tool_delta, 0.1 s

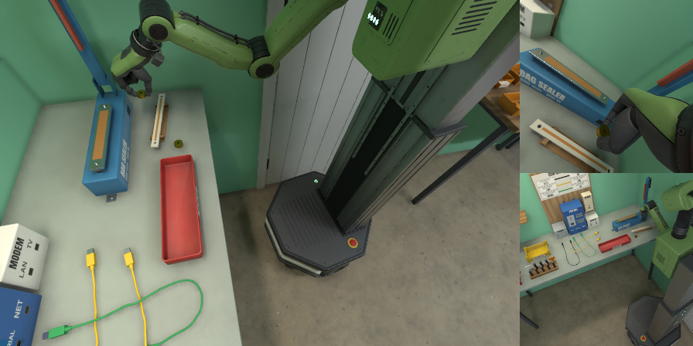R -316 477 570, -1 99 12, -99 0 -10, 11, tips 15 26 124, 15 61 126, 7 44 64, -10 42 57. Base. Camera 1419, 3 84 55, 100 -4 0

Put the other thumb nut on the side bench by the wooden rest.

R489457521501499503489t502513497i502488496m500501499r500500499 B500500500
